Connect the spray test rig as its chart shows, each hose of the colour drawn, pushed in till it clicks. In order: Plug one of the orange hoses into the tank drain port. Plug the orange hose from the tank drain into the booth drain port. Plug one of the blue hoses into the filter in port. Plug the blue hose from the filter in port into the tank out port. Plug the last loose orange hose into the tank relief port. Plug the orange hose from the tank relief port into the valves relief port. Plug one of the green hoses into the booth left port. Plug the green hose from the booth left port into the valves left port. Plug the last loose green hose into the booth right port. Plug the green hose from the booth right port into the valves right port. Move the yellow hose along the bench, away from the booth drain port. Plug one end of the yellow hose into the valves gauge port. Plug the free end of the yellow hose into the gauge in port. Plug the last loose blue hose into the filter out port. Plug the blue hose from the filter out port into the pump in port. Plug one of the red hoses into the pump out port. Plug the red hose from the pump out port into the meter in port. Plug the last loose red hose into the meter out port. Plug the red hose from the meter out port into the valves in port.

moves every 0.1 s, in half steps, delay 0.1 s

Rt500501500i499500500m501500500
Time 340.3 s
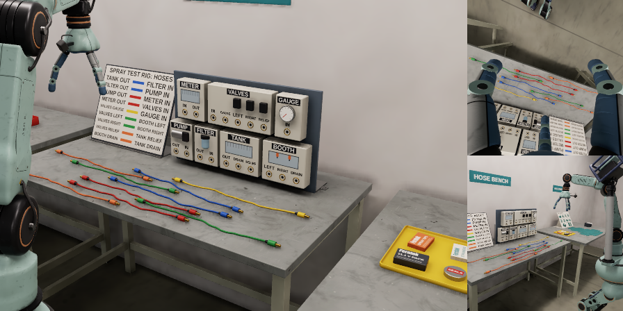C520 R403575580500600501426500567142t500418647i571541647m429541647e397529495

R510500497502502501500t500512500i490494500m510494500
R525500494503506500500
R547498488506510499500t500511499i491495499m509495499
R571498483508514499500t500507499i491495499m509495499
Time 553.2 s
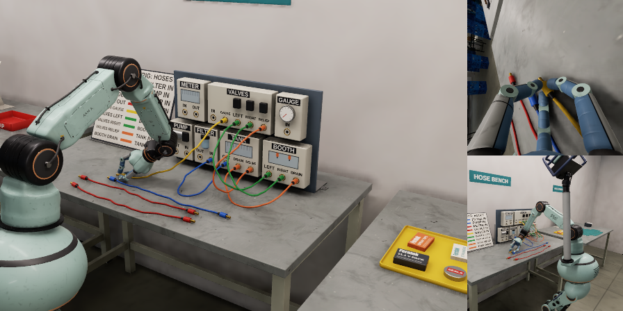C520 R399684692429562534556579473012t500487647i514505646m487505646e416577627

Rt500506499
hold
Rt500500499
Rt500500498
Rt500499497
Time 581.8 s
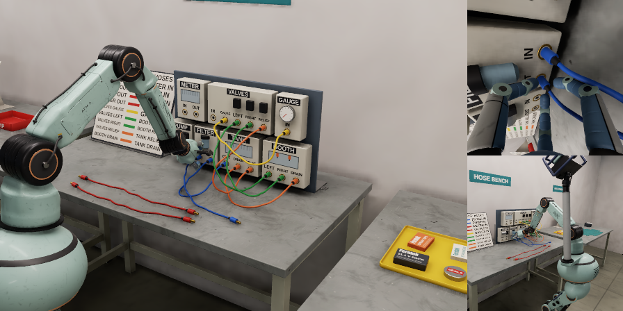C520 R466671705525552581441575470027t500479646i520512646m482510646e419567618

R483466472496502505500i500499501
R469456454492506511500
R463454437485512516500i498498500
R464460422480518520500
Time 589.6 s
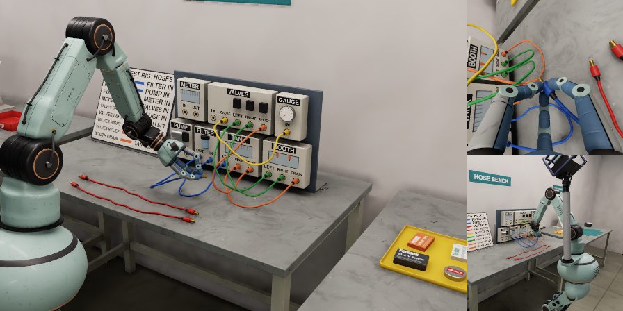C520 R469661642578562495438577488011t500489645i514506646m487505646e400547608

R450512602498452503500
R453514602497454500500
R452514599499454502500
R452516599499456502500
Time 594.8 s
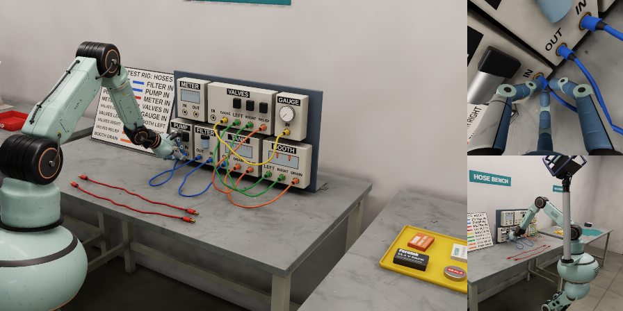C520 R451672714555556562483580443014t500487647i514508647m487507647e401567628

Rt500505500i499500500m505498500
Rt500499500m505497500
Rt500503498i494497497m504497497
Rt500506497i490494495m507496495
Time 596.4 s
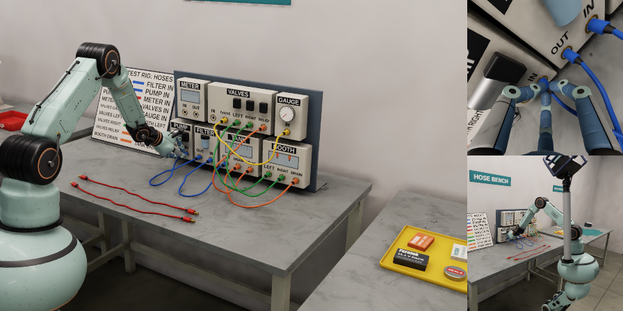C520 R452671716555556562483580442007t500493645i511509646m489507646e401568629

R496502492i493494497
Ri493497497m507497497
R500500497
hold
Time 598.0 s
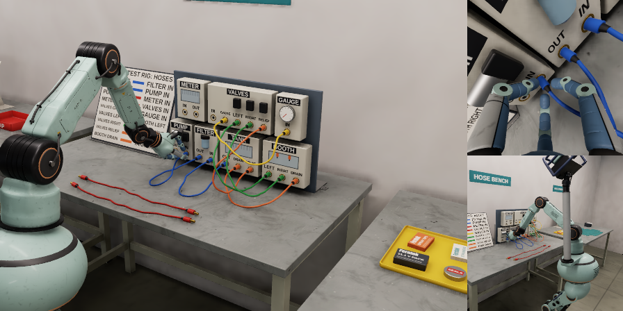C520 R452671715555556562483580443024t500480646i517510646m482510646e401567628

R492480487
R482466474493496500500
R471458458484492501500
R460460450476484502500
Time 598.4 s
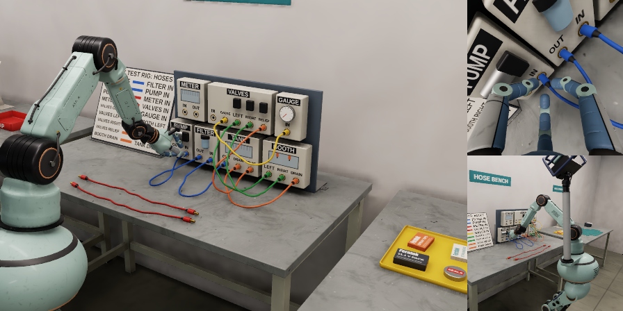C520 R448665710553559561485577438025t500480646i517510646m482510646e398559623

R450468444468474503500
R434480448466466505500
R421494458470460507500
R411506465471454508500
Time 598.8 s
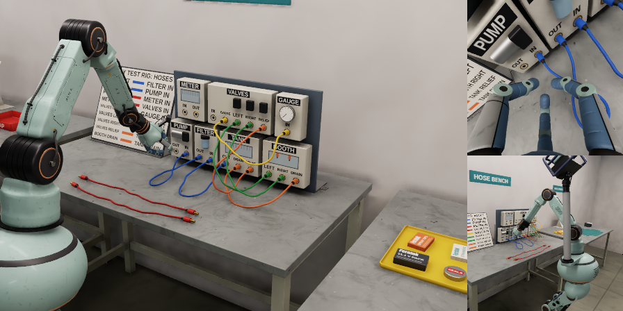C520 R434661699538573556500561421025t500480646i517510646m482510646e394548612

R407512470474452511500
R410514469477450517500
R410514469478446526500
R409514468483446522500
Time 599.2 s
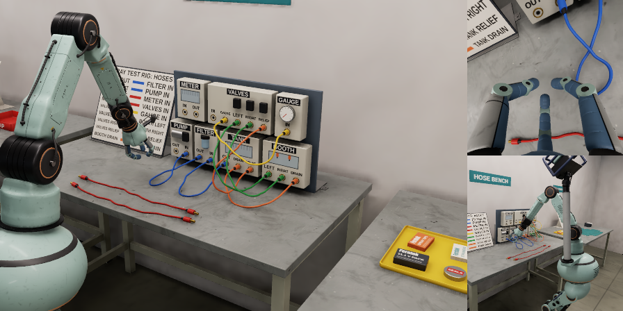C520 R414664692509586551525548416025t500480646i517510646m482510646e392544608

R406514469487448510500
R405514470492448507500
R406514469495446514500
R410514469497448520500
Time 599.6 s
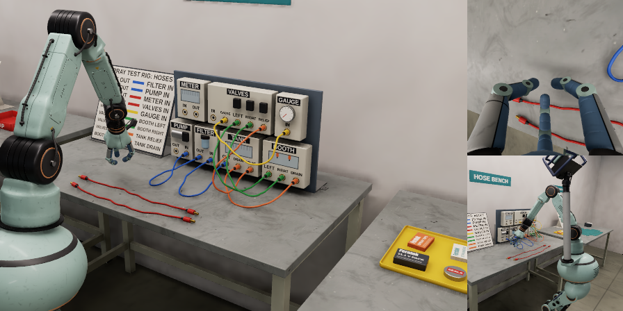C520 R392667685484589544553545428025t500480646i517510646m482510646e390543607

R410516469502450524500
R420522479506456525500
R434530490509462524500
R457532500509472522500
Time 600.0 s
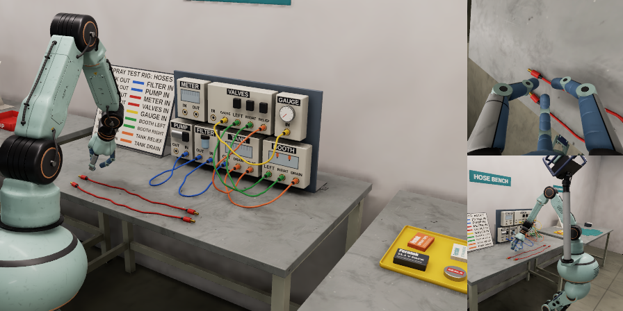C520 R374671680456582536565557449025t500480646i517510646m482510646e391547613

R478528506506484515500
R490518507504492508500
hold
R500502500502500501500
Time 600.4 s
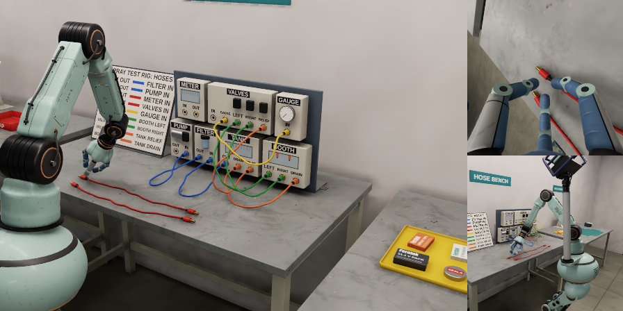C520 R371675682448578535565563456025t500480646i517510646m482510646e393552618

hold
hold
R494504505504500505500
R484510511508498513500
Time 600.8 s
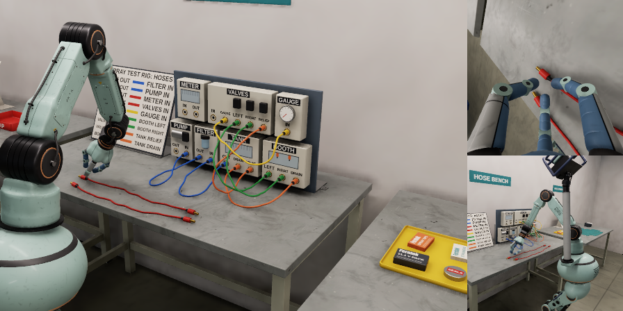C520 R370676682447577536564564457025t500480646i517510646m482510646e394553618

R478516516511498518500
R475520519514498521500
R479524517513498520500
R485528514509500514500
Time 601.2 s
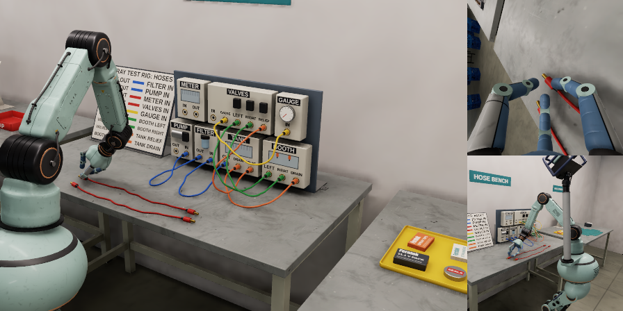C520 R365680686436565541554576465025t500480646i517510646m482510646e396561625

R492526507507500508500
R497522500
R500512500
hold
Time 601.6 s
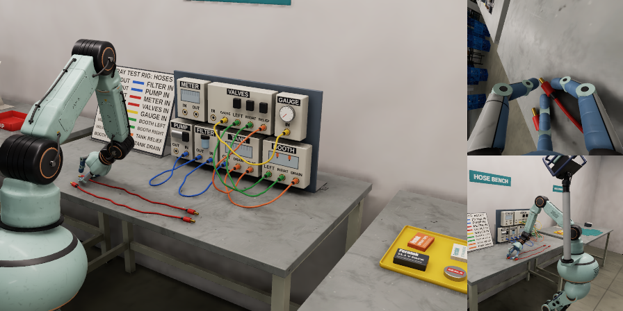C520 R364684687434561543552579467024t500480646i517508646m482509646e398565628

Ri501502501
Ri501503501m501503501
hold
R497502500
R495502504i502504502m500504501
Rm500504501
Ri502504502
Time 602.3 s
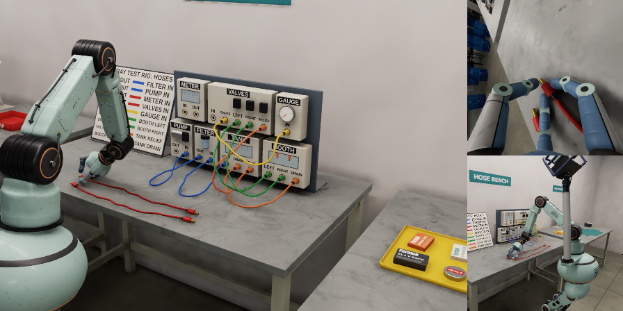C520 R364683687434561543552579467023t500480646i517509646m483509646e397565628

hold
Rm499504501
hold
Ri503505501
Rt500509500i491496500m509496500
Ri485492494m515492494
Rt500507500m514493494
Ri488496494m511496495
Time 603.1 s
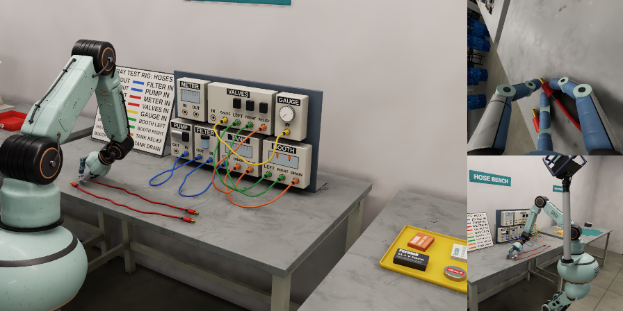C520 R364684687434561543552579467012t500487647i514505647m486506646e397566629

Rt500502500i489500496m510499496
Ri490500496m510500496
Rt500504499
hold
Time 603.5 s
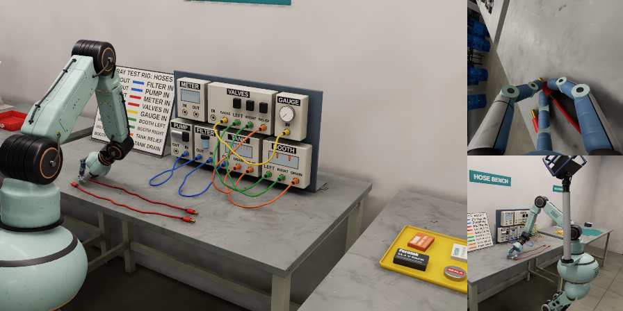C520 R364684687434561543552579467012t500488647i513506646m486506646e397566629

hold
hold
R500498500
R500494500
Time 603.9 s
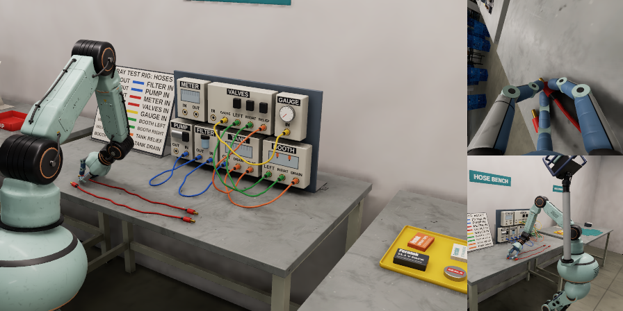C520 R364684687434561543552579467011t500489647i514506646m486506646e397566629

R500486500
R500478500
R506466502
R512460507
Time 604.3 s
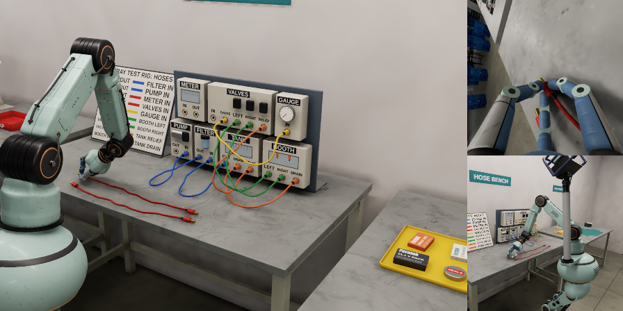C520 R364680687434562543552579467011t500489647i514506647m486507646e397562626

R514466508
R512476507
R508488503
hold
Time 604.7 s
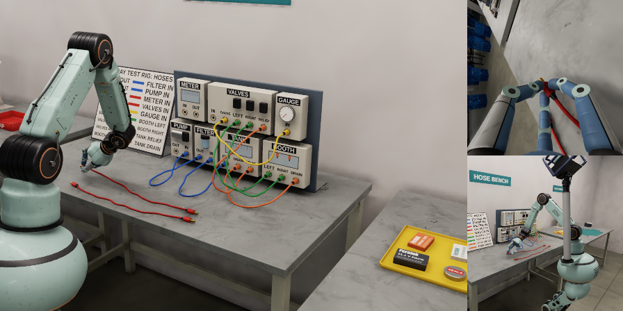C520 R367673689434562543552579467011t500489647i514506647m486507646e397559623

R502500501
hold
R502500501498500499500
R509500504495502496500
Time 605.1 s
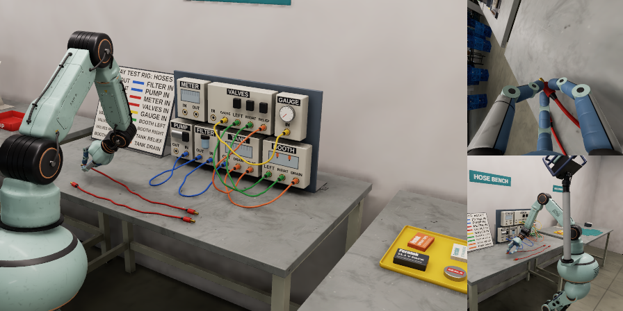C520 R367673689434562543552579467011t500489647i514506647m486507646e397559623

R520498507489508492500
R539496515479516484500
R555492520474526478500
R568490526473536472500
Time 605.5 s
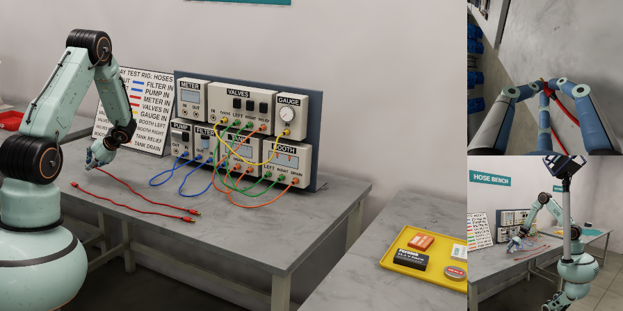C520 R373673691443572541555570454011t500489647i514507647m486507646e396555620

R571492526476542472500
R573492526481548473500
R575492527487554475500
R573494526496556479500
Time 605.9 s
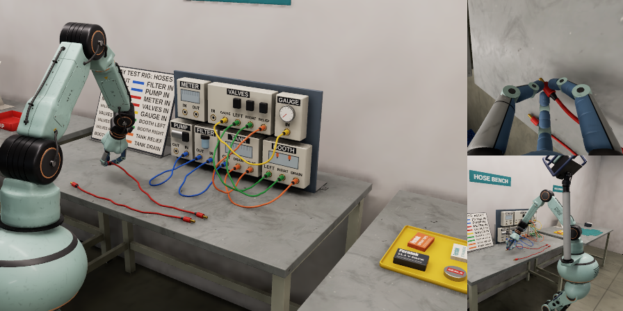C520 R390672696472586542546551427011t500489647i514507647m487507646e393551617

R577494524502560484500
R577494521508560486500
R574494521514556485500
R574494521519556482500
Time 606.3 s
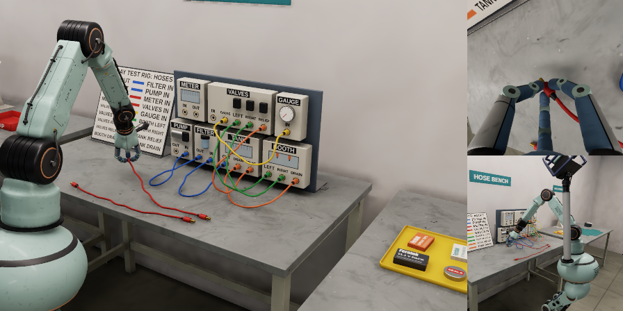C520 R407670702501586550516550415011t500489647i514507647m487507646e392550616

R575496520525556481500
R574496521526552489500
R570498523524546501500
R562504527525540504500
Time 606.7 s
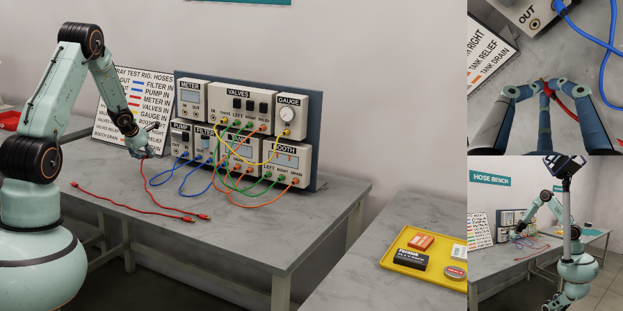C520 R424668707529576558488563424011t500489647i514507647m487507646e393554619

R548508529524534501500
R536512532524528501500
R524514531524520501500
R518514526520514500500
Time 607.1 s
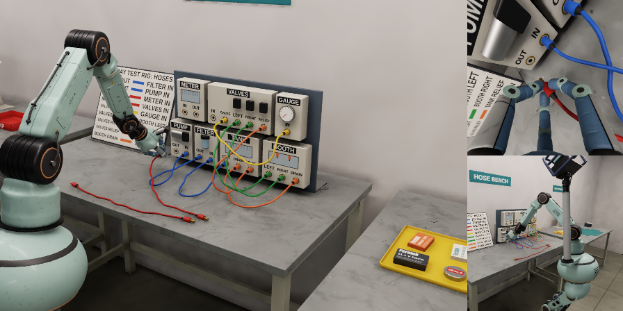C520 R435669714542566563470575441011t500489647i514507647m487507646e395560625

R513510520514510501500
R507506510509506502500
R503502502
hold
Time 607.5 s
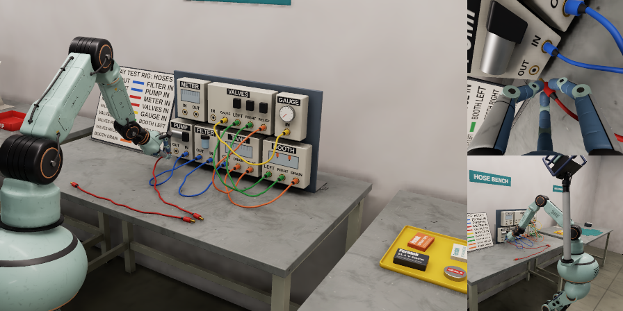C520 R437671717545560566466580450011t500490647i514507647m487507646e396564628

R500500500501500498500
hold
hold
R508498509499502502500
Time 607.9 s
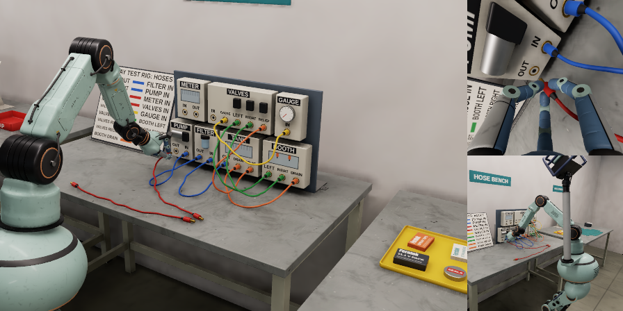C520 R437671717545559566467580451011t500490647i514507647m487507646e396564628

R514496518499504502500
R516496522499504502500
R513498520
R509504517
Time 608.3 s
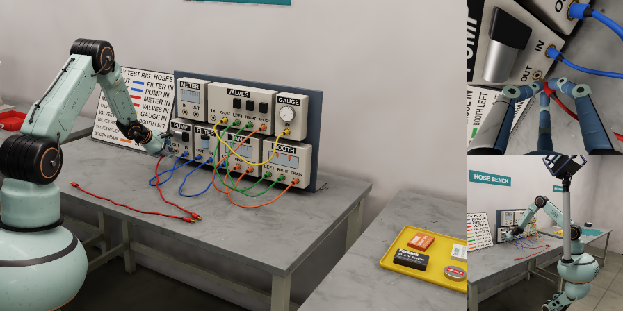C520 R440670721546560565465580451011t500490647i514506647m487507646e397566629

R506506515
R505500514
R506494512
R503498510505508496500
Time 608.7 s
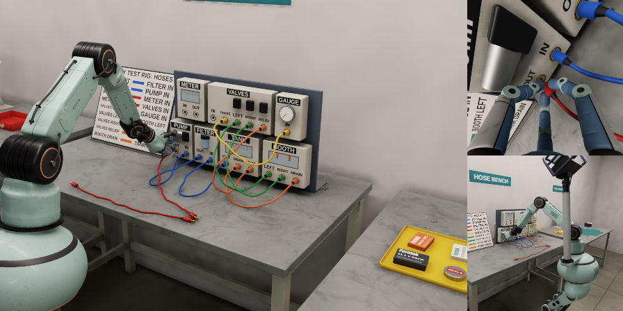C520 R442671724546561565465580451011t500490647i514507647m487507646e397567630

R501502506513512490500
R502506504517502488500t500497500
R506504502514490491500t500495501
R509500502504484498500t500495501
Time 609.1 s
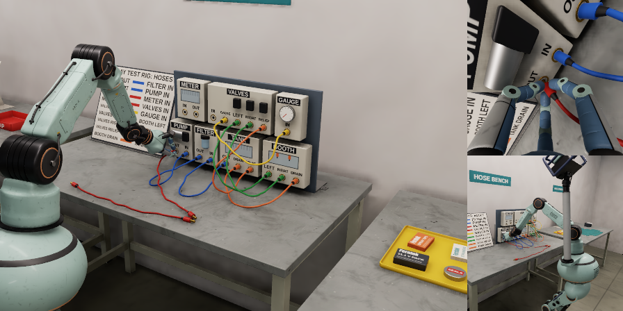C520 R442671725551552568468585459012t500489646i514508647m487508646e397570632

R508498503494484505500t500499500
R504496505494496505500t500501500
R499496504497508500500t500502500
R498498503500510500500
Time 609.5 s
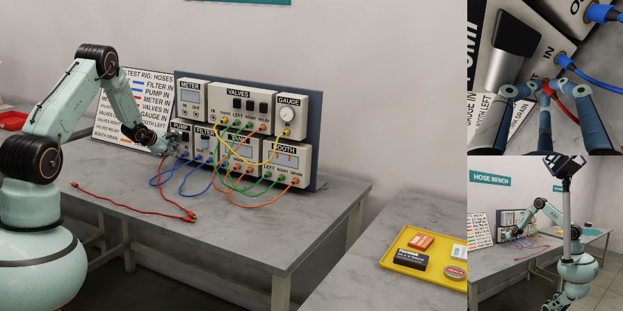C520 R443671725546555570469584455013t500487647i514507647m487508646e398569631

R500500503
hold
hold
Ri492498497m507498497
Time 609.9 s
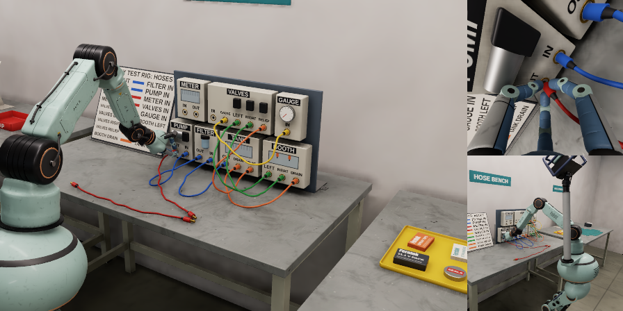C520 R442671725548555568468584456013t500488647i514507647m487508646e398569631

Ri497499499m502499499
Rt500499500i501501500m499501500
Rt500497500i502501500m498501500
hold
Rt500498500
R500500500
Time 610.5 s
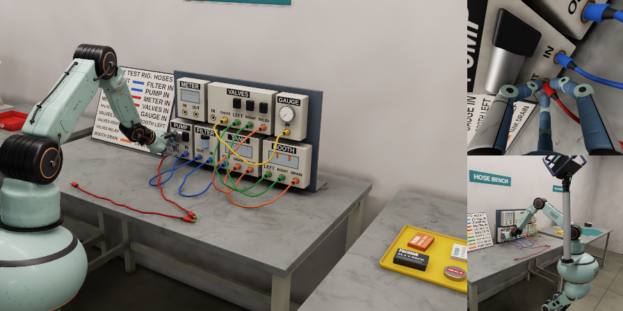C520 R443671725548555568468584456017t500487646i516508647m485509646e398569631

R496502495499498502500t500498501m501500500
R492504487497496500500t500498501m502499500
R491504483496494502500
R491504483496494502500
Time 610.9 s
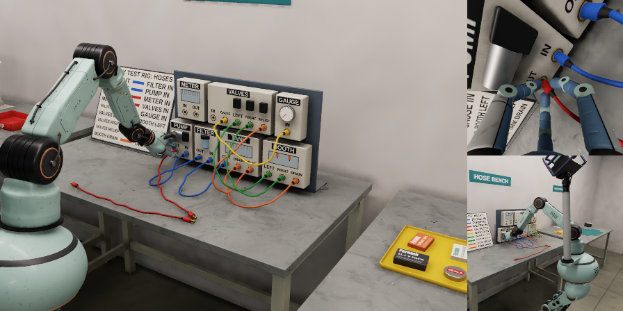C520 R441671723546556569468583454017t500485647i516508647m486508647e398568630

R494504488
Rt500498500i498499500
hold
Rt500499499i498500500
Rt500506499i495498500m504498500
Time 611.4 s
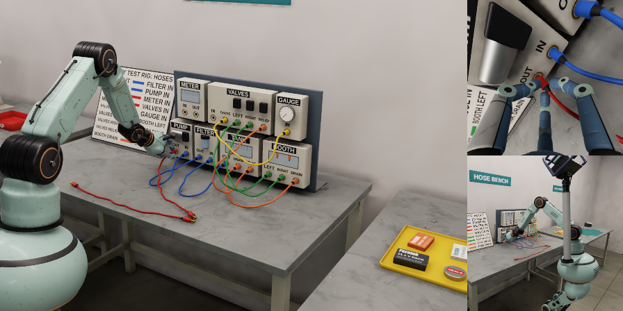C520 R440672721545557569469582452017t500483647i515508647m487508646e398567629

Ri495498500
Rt500505500i495498500m504498500
Rt500499500i495497500
Rt500504498i494497497m505497497
Rt500508496i490494494m510494494
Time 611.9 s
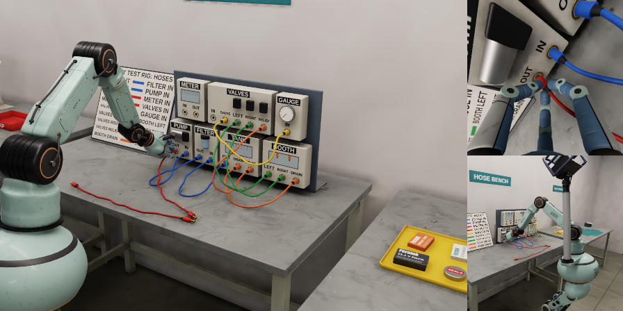C520 R440672721545557569469582452009t500487647i511506648m489506647e398567629

R500500503t500511495i488494492m512493493
R501496506t500508497i490495494m509495495
R501492508t500507497m510495495
R509494512i489494494m510494494
R514496515t500507496i488492492m512493493
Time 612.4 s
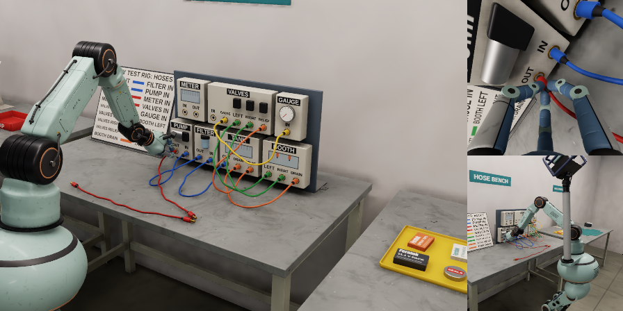C520 R440671722545557569469582452007t500490646i510507647m490506646e398567629

R514498521t500507496i487491492m513491492
R515498524i487490491
R511496518t500505497i487490492m512491492
Rt500502499i491493495m508493496
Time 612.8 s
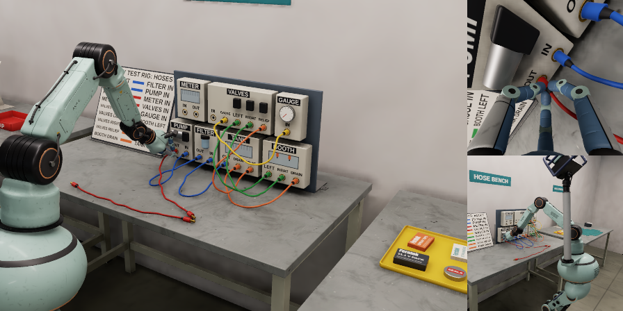C520 R441671724545558568468581451006t500493644i511508646m491508646e398568630

R511498516t500499500i493494496m506494497
R509502512
R503504502
R496502492t500501500
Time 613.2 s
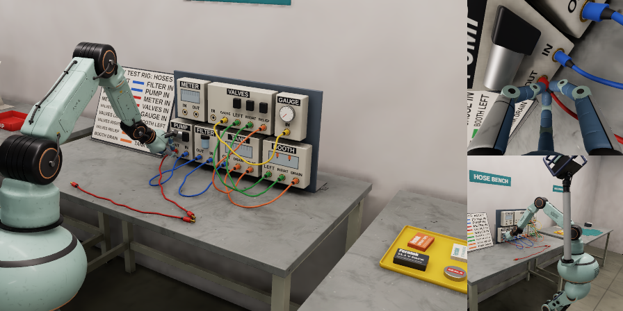C520 R441671724545558568468582452007t500492644i511509646m490508646e398568630

R496500492i493495497m506495497
Rt500503499i492497497m507497496
Rt500504498m508497496
Rt500505497i491497495m509497495
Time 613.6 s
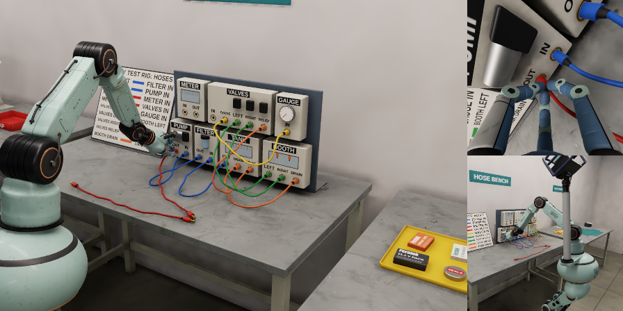C520 R441671723545557569469582452005t500491645i510506646m490505646e398567629

Rt500504498i490495494m509495495
Rt500500499i494497496m505498496
Rt500492502i502502499m498502499
Rt500487503i507506501m492506501
Rt500487503i508507502m491507502
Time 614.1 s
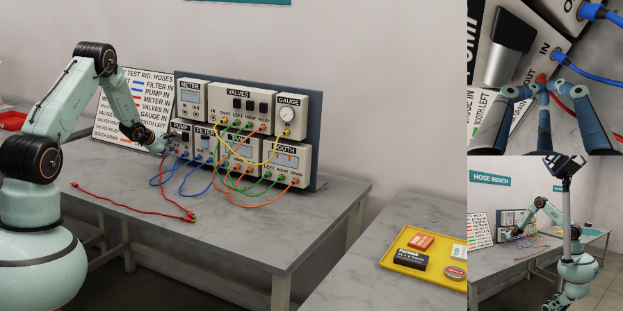C520 R441671723545557569469582452010t500487645i512506645m489506645e398567629

Rt500493501i507505502
Rm497502501
Ri501500500
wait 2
R498498499
R495488494
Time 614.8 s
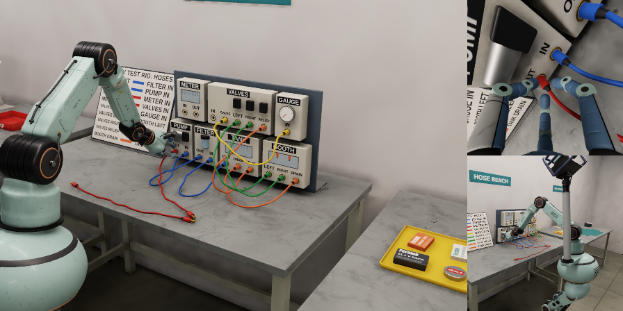C520 R441671723545557569469582452025t500480646i518510647m482510647e398567629

R489476484500502500500
R477462465502508504500
R467456445501516508500
R470460424502528511500
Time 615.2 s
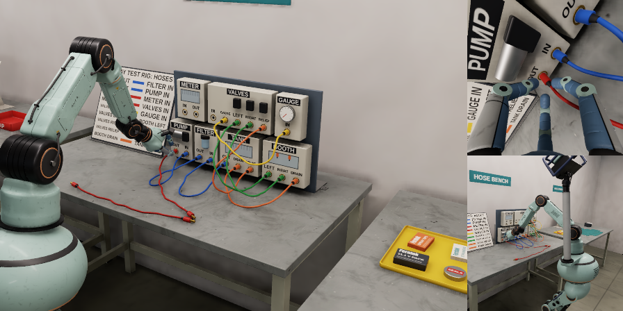C520 R437665717547557567465582454025t500480646i518510647m482510647e394558624

R483474409502538511500
R505490401500546513500
R524504395499552512500
R534510393496554509500
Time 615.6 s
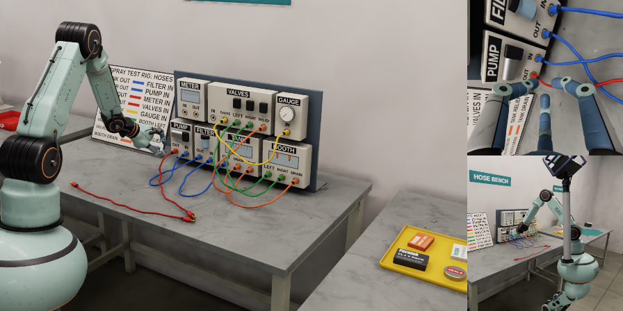C520 R436660697559561553446578469025t500480646i518510647m482510647e390550616

R537512395494556508500
R538514393494558508500
R540514395494560508500
R540514395494562508500
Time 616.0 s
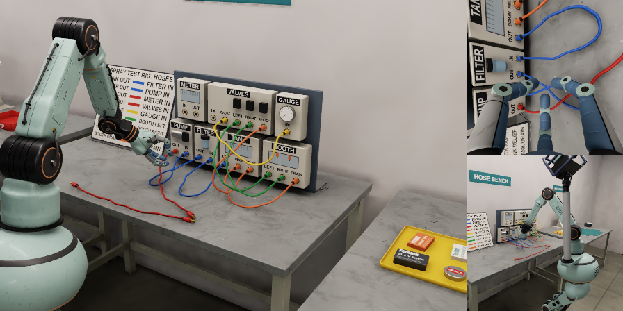C520 R444663673570567525433574492025t500480646i518510647m482510647e391548614

R540514395494564508500
R540514395494568508500
R542514391496572509500
R543514394497576510500
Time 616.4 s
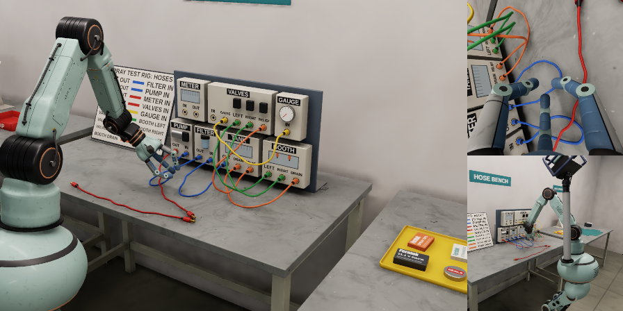C520 R452666649569571488432569523025t500480646i518510647m482510647e396548613

R542516399497576510500
R540522407497574510500
R535530424499568512500
R528532451500550510500
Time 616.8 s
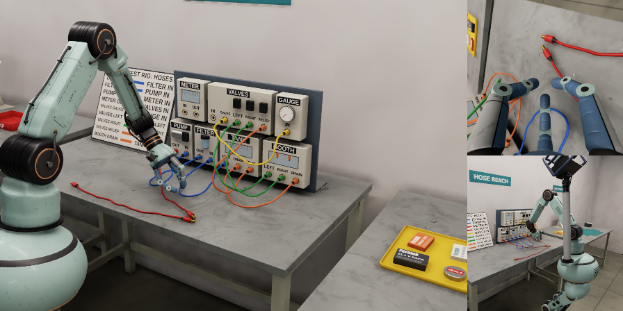C520 R460670627547576455448565556025t500480646i518510647m482510647e407553613

R517526475499530504500
R507516490499514502500
R502506497
hold
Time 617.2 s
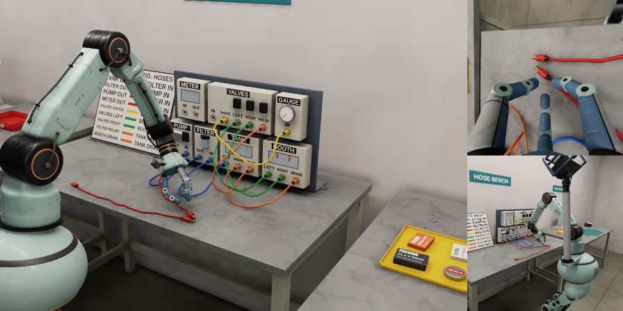C520 R463675622534578447458563565025t500480646i518510647m482510647e411557614

hold
R504502495497500498500
R508506489492500494500
R516514482486502492500
